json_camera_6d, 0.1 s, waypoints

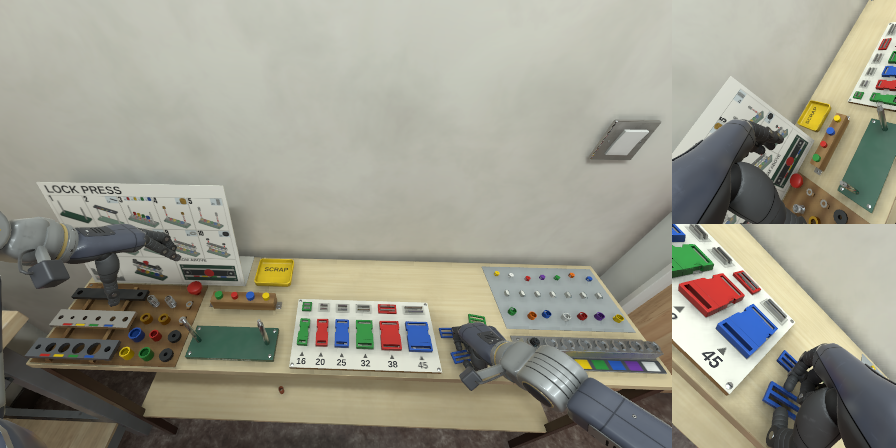R 284 300 650, 0 72 70, -17 -69 71, 10, tips 17 29 107, 18 64 108, 7 44 67, -10 40 60, -21 39 54. L -348 94 527, 0 72 70, -54 59 -60, 96, tips 15 12 123, 21 -106 124, 4 -106 125, -13 -107 122, -28 -104 102. Base. Camera 1481, 0 -72 -70
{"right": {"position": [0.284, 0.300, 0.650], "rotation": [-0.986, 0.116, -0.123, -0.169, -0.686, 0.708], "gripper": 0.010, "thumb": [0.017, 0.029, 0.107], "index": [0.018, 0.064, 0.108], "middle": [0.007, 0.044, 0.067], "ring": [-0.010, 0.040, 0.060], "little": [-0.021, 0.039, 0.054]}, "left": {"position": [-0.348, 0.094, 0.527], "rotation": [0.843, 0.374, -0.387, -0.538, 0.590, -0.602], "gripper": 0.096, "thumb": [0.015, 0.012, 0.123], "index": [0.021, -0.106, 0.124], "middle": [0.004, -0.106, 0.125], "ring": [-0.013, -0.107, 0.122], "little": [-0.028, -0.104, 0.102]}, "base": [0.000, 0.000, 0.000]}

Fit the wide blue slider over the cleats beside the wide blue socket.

{"right": {"position": [0.262, 0.264, 0.657], "rotation": [-0.986, 0.116, -0.123, -0.169, -0.686, 0.708], "gripper": 0.000, "thumb": [0.017, 0.031, 0.105], "index": [0.018, 0.059, 0.106], "middle": [0.007, 0.044, 0.066], "ring": [-0.010, 0.040, 0.059], "little": [-0.021, 0.040, 0.053]}, "left": {"position": [-0.348, 0.095, 0.527], "rotation": [0.843, 0.374, -0.387, -0.538, 0.590, -0.602], "gripper": 0.096, "thumb": [0.015, 0.012, 0.123], "index": [0.021, -0.106, 0.124], "middle": [0.004, -0.106, 0.125], "ring": [-0.013, -0.107, 0.122], "little": [-0.028, -0.104, 0.102]}, "base": [0.000, 0.000, 0.000]}
